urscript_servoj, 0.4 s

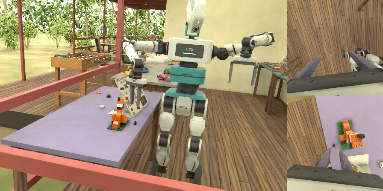R joints 98 42 -116 80 -80 71 54, 535 -286 150, 0 0 -100, -32 -95 0, 36. L joints -3 113 12 124 114 -84 36, 329 362 326, 0 0 -100, 0 -100 0, 128. Torso joints 398. Base. Camera 1999 101 618, -94 -21 -26, -24 97 7
servoj([1.7020, 0.7252, -2.0259, 1.3929, -1.4020, 1.2333, 0.9448]) # right
rq_move(183) # right
servoj([-0.0571, 1.9789, 0.2173, 2.1678, 1.9928, -1.4654, 0.6312]) # left
rq_move(0) # left
set_torso([0.398])
set_base([0.000, 0.000, 0.0000])

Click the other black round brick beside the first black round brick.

servoj([1.5363, 0.6597, -2.0556, 1.3240, -1.4700, 1.0766, 1.1542]) # right
servoj([-0.0557, 1.9775, 0.2161, 2.1682, 1.9920, -1.4658, 0.6311]) # left
